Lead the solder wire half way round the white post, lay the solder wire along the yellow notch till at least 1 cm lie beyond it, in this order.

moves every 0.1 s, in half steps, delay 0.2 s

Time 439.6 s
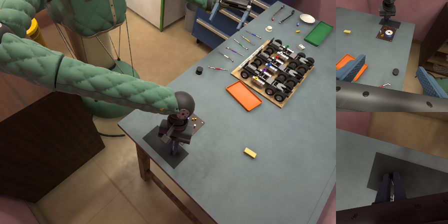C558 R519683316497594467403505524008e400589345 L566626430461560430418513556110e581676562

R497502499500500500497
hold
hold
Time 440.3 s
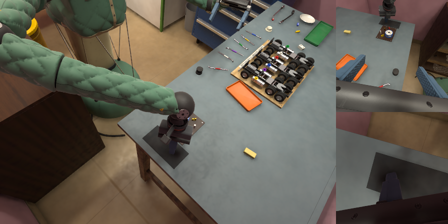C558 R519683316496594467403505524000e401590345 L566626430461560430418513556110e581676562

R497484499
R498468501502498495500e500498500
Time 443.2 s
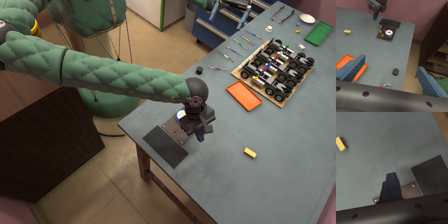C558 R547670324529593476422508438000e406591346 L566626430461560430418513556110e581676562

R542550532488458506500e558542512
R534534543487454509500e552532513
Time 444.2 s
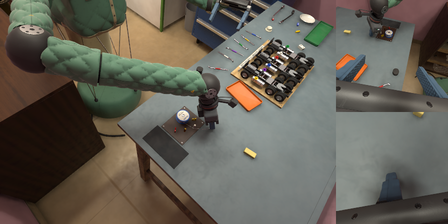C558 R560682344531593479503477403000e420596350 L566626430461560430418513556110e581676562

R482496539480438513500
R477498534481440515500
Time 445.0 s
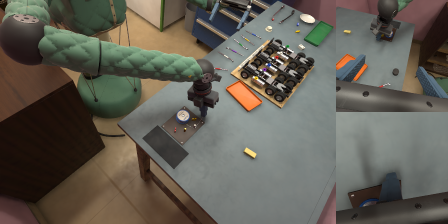C558 R551681358521596479585472455000e420589352 L566626430461560430418513556110e581676562

R463484510490442528500e507494505
R463488506492444520500e496504497
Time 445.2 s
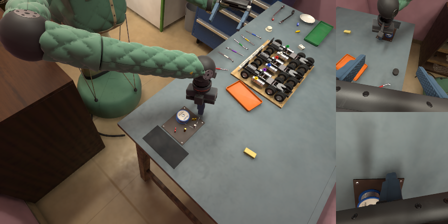C558 R548680359515596478593479470000e420587353 L566626430461560430418513556110e581676562

R466494504496450513500e486510491
R474496502499462507500e488514490
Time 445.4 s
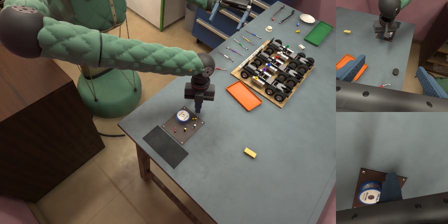C558 R545679360510597477599487491000e420585353 L566626430461560430418513556110e581676562

R483496502499476503500e495512494 L497496499
R490496503
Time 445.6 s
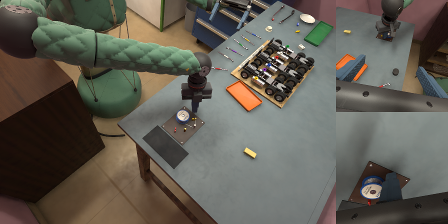C558 R541679360510597477599491508000e417585352 L566625430461560430418513556110e581676562

hold
R497496504
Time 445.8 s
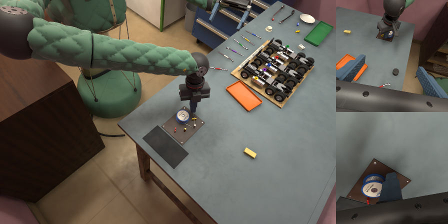C558 R540679360511597478598492515000e415585351 L566625430461560430418513556110e581676562

R497496504502500499500
hold
hold
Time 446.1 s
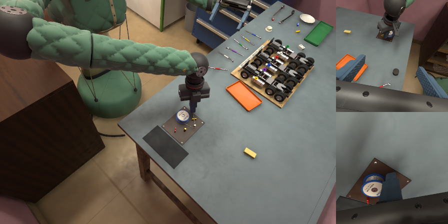C558 R540679360511597478598492516000e415585351 L566626430461560430418513556110e581676562

R502498504502506499500
R503500505503510501500
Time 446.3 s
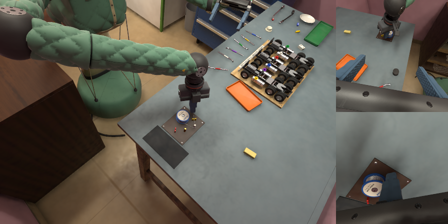C558 R540679360512597478598492516000e415585351 L566625430461560430418513556110e581676562

R503504505506508503500
R500506504511504503500
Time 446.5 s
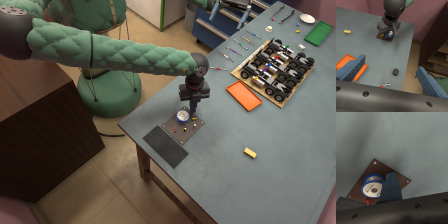C558 R541679360511597478599491514000e415585351 L566625430461560430418513556110e581676562

R498508505515502503500
R496506505517502502500
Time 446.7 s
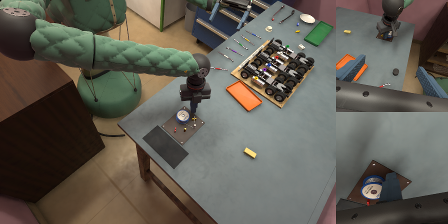C558 R541681360509598481599493511000e416587351 L566626430461560430418513556110e581676562

R497508504517502502500
R497508504515502503500
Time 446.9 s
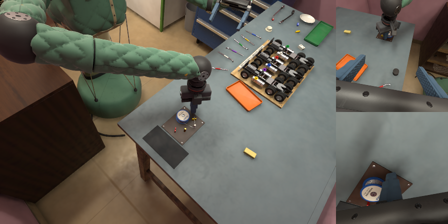C558 R541682361508599487599493510000e416589350 L566626430461560430418513556110e581676562

R496506502511500503500
R497502504505500502500
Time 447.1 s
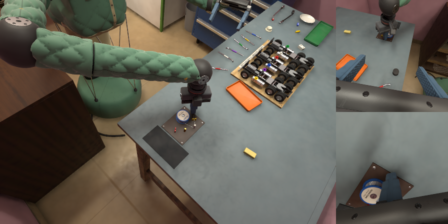C558 R541682361507599491599494509000e416591350 L566625430461560430418513556110e581676562

hold
hold
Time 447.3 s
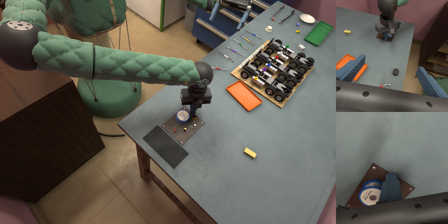C558 R541683361506600494599495510000e416593349 L566626430461560430418513556110e581676562

hold
R497498504502500499510
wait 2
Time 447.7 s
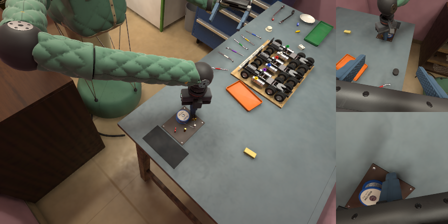C558 R541683361506600494599495509000e416593349 L566625430461560430418513556110e581676562

hold
R497492499
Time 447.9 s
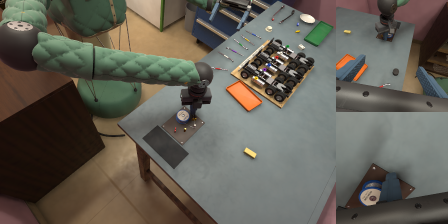C558 R541683361506600495599495509006e416593349 L566626430461560430418513556110e581676562

R496482497e512498505
R496464500499500498500
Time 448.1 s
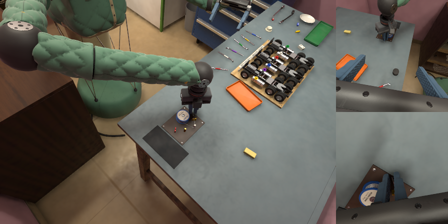C558 R541683361506600495599495509010e416593349 L566625430461560430418513556110e581676562

R490444503497500495500 L496496502
R482426505491498487540
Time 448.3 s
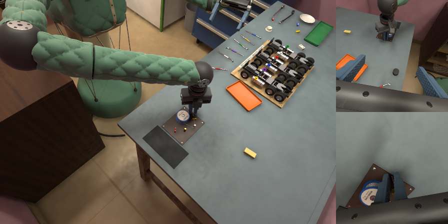C558 R541682361506600495599495509010e416592349 L566626430461560430418513556110e581676562

R473412505486496478540e447458494
R468410508483496473540e436452495
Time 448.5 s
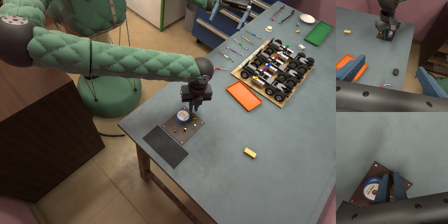C558 R540675361509599493599492509010e411587349 L566626430461560430418513556110e581676562

R466424509483496473540
R474450507486498478540 L497498499
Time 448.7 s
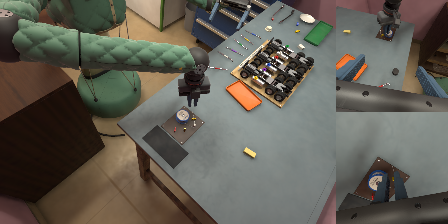C558 R538668362515598489598486511022e407584349 L566626430461560430418513556110e581676562

R488478504494500489540
R496494502499500498528
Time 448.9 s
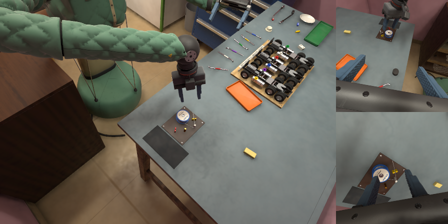C558 R534659363527595482596475514072e396578348 L566625431461560430418513556110e581676562

L500498500
hold
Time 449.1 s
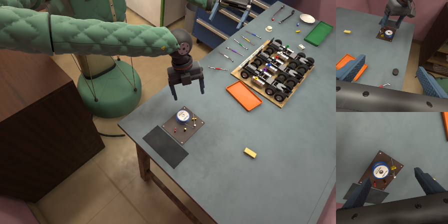C558 R533657363530593481595473515101e396578348 L566625430461560430418513556110e581676562

hold
R496496500
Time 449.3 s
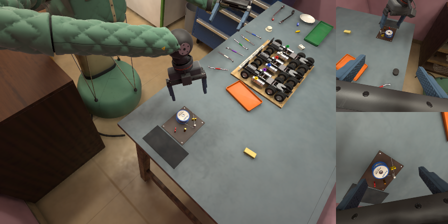C558 R533657363530594481595473515110e396578348 L566626430461560430418513556110e581676562

L496496500
R496498500
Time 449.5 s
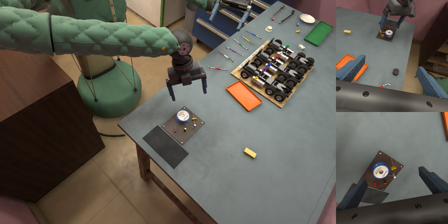C558 R533657363530594481595473515110e396577348 L566626430461560430419513556110e581676562

hold
hold
